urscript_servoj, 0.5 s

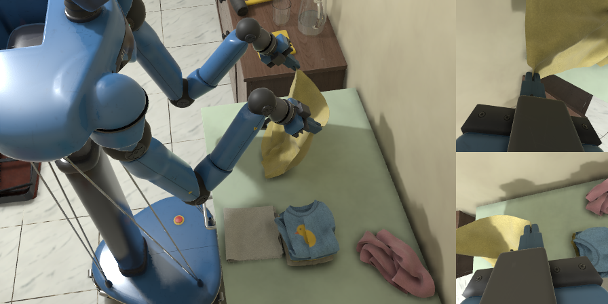R joints -24 15 125 -14 -96 17, 571 -57 1077, 72 6 -70, 2 -100 -6, 2. L joints 0 12 129 0 -99 -91, 570 218 1064, 68 0 -74, -74 1 -68, 2. Torso joints 685. Base. Camera 258 -890 2172, 4 58 -81, 99 -13 -5
servoj([-0.4153, 0.2697, 2.1886, -0.2395, -1.6810, 0.2968]) # right
rq_move(250) # right
servoj([0.0071, 0.2157, 2.2570, 0.0045, -1.7314, -1.5808]) # left
rq_move(250) # left
set_torso([0.685])
set_base([0.000, 0.000, 0.0000])

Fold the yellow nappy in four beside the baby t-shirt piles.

servoj([-0.4516, 0.3422, 2.2427, -0.3378, -1.6598, 0.2779]) # right
rq_move(255) # right
servoj([0.0482, 0.3142, 2.3475, 0.0394, -1.7555, -1.5950]) # left
rq_move(255) # left
set_base([0.000, 0.000, 0.0002])
